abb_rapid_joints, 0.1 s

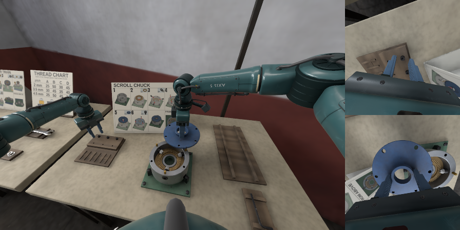R joints 107 14 -111 83 -71 76 -23, 491 -31 160, 0 -1 -100, -100 6 0, 58. L joints 79 48 -89 55 88 -80 59, 564 431 53, 0 0 -100, 79 -62 0, 33. Torso joints 430. Base. Camera 117 2 522, 80 2 -60, 2 -100 0
T_ROB_R: MoveAbsJ [106.9,13.5,-111.3,83.0,-71.5,76.0,-22.6], vmax, fine, tool0;
T_ROB_R: g_MoveTo 58.3;
T_ROB_L: MoveAbsJ [79.2,48.1,-88.9,54.9,88.1,-80.1,58.7], vmax, fine, tool0;
T_ROB_L: g_MoveTo 32.8;
Set_torso [429.8];
Set_base [0.0,0.0,0.0];

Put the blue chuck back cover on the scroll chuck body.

T_ROB_R: MoveAbsJ [107.0,11.6,-111.1,82.7,-71.1,75.7,-21.1], vmax, fine, tool0;
T_ROB_R: g_MoveTo 48.6;
T_ROB_L: MoveAbsJ [79.1,48.4,-88.9,55.4,88.0,-80.1,58.9], vmax, fine, tool0;
